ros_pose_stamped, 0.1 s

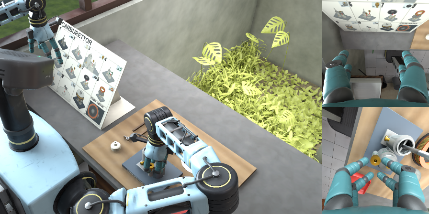R 391 -124 104, 0 0 -100, 91 42 0, 26, tips 19 -22 131, 19 21 131, -19 11 129, -19 -11 129. L 371 432 274, 0 0 -100, 0 -100 0, 112, tips 19 66 131, 19 -66 131, -19 -66 131, -19 66 131. Base. Camera -143 -593 1054, 55 48 -69, 69 -73 4
right_pose: {position: {x: 0.3905, y: -0.1239, z: 0.1036}, orientation: {x: 0.540, y: 0.842, z: -0.001, w: 0.001}}
right_gripper: {position: 0.0262}
right_thumb: {thumb_x: 0.0192, thumb_y: -0.0216, thumb_z: 0.1307}
right_index: {index_x: 0.0186, index_y: 0.0208, index_z: 0.1311}
right_middle: {middle_x: -0.0186, middle_y: 0.0113, middle_z: 0.1285}
right_ring: {ring_x: -0.0186, ring_y: -0.0113, ring_z: 0.1285}
left_pose: {position: {x: 0.3706, y: 0.4321, z: 0.2744}, orientation: {x: 1.000, y: 0.000, z: -0.001, w: 0.001}}
left_gripper: {position: 0.1117}
left_thumb: {thumb_x: 0.0186, thumb_y: 0.0661, thumb_z: 0.1311}
left_index: {index_x: 0.0186, index_y: -0.0661, index_z: 0.1310}
left_middle: {middle_x: -0.0186, middle_y: -0.0661, middle_z: 0.1310}
left_ring: {ring_x: -0.0186, ring_y: 0.0661, ring_z: 0.1310}
base: {forward: 0.0000, left: 0.0000, turn_left: 0.000}

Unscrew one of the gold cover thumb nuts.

right_pose: {position: {x: 0.3905, y: -0.1238, z: 0.1034}, orientation: {x: 0.541, y: 0.841, z: -0.001, w: 0.001}}
right_gripper: {position: 0.0275}
right_thumb: {thumb_x: 0.0183, thumb_y: -0.0215, thumb_z: 0.1306}
right_index: {index_x: 0.0186, index_y: 0.0230, index_z: 0.1311}
right_middle: {middle_x: -0.0186, middle_y: 0.0213, middle_z: 0.1305}
right_ring: {ring_x: -0.0186, ring_y: -0.0213, ring_z: 0.1305}
left_pose: {position: {x: 0.3707, y: 0.4321, z: 0.2744}, orientation: {x: 1.000, y: 0.000, z: -0.001, w: 0.000}}
base: {forward: 0.0000, left: -0.0001, turn_left: 0.000}
